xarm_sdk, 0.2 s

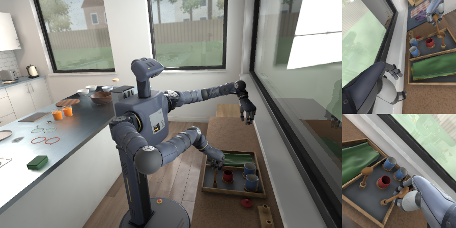R 468 -36 126, 0 0 -100, 92 39 0, 1, tips 15 38 125, 24 57 126, 6 50 124, -10 41 60, -22 40 54. L 522 359 224, 0 0 -100, -70 71 0, 40, tips 15 -20 125, 24 -74 126, 6 -75 126, -10 -41 66, -21 -39 59. Base. Camera 739 -858 768, -49 79 -37, 86 50 -7
right.set_servo_cartesian([468.2, -36.4, 126.4, -179.8, -0.1, 113.2])
right.set_gripper_position(7)
right.move_thumb(15.5, 37.9, 124.5)
right.move_index(24.0, 56.9, 126.1)
right.move_middle(6.4, 50.4, 124.2)
right.move_ring(-10.2, 41.3, 60.3)
right.move_little(-21.6, 40.3, 54.1)
left.set_servo_cartesian([521.9, 358.7, 224.2, 179.7, 0.0, -135.2])
left.set_gripper_position(352)
left.move_thumb(15.0, -19.6, 124.6)
left.move_index(23.7, -74.3, 125.6)
left.move_middle(6.1, -74.5, 125.6)
left.move_ring(-9.6, -40.7, 65.6)
left.move_little(-21.0, -39.4, 59.4)
base.move(0.0, 0.0, 0.0)

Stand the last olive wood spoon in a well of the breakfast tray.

right.set_servo_cartesian([468.2, -36.2, 119.3, -179.9, -0.2, 113.2])
right.set_gripper_position(2)
right.move_thumb(16.9, 42.4, 123.4)
right.move_index(23.0, 53.2, 124.6)
right.move_middle(6.4, 50.3, 124.1)
right.move_ring(-10.4, 41.4, 60.4)
right.move_little(-21.1, 39.7, 54.4)
left.set_servo_cartesian([521.7, 358.7, 224.3, 179.7, 0.0, -135.2])
left.set_gripper_position(354)
left.move_thumb(15.1, -19.4, 124.6)
left.move_index(23.7, -74.1, 125.6)
left.move_middle(6.1, -74.6, 125.6)
left.move_ring(-9.7, -40.7, 65.4)
left.move_little(-20.8, -39.4, 59.3)
